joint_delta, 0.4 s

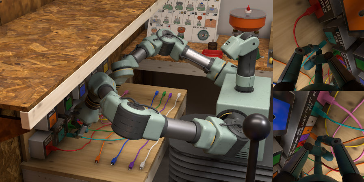R joints 116 7 -106 88 -122 87 58, 604 28 44, 54 0 -84, -84 1 -54, 13, tips 0 28 101, 6 0 143, -9 2 144. L joints 119 40 -109 102 -119 85 38, 597 213 50, 49 0 -87, 87 1 49, 12, tips 0 -28 100, 6 -3 144, -7 -2 144. Torso joints 46. Base. Camera -33 1433 846, 28 -86 -42, -95 -30 -1

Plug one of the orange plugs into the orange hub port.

R489495497477499491489487i492499496m508499496 L484497505476512476458488t500500500i490502495m510501495 B500500500
